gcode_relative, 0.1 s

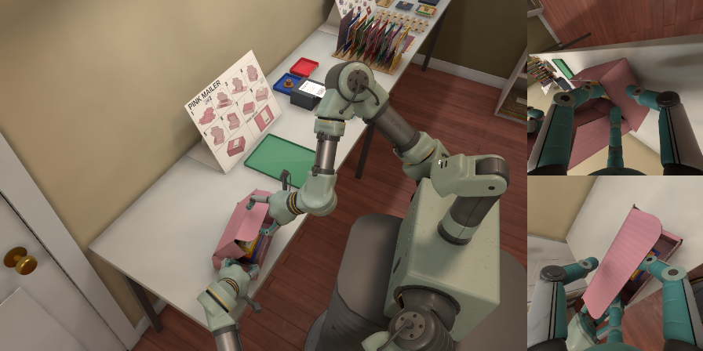R 482 -37 190, 69 -6 -72, -72 -4 -69, 56, tips 0 -36 147, 31 18 147, -31 18 147. L 483 88 71, 6 -72 -69, -6 69 -72, 36, tips 0 26 147, 22 -14 146, -22 -12 146. Base. Camera 228 570 1105, 24 -62 -75, -93 -36 0

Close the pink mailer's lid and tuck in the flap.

T1 G91 G1 X9.2 Y0.8 Z7.3 A0.2 B0.3 C0.2 S56.4
T2 G91 G1 X0.0 Y0.0 Z0.0 A0.0 B0.0 C0.0 S39.2
T2 M100 (middle) 0.0 -1.1 0.0
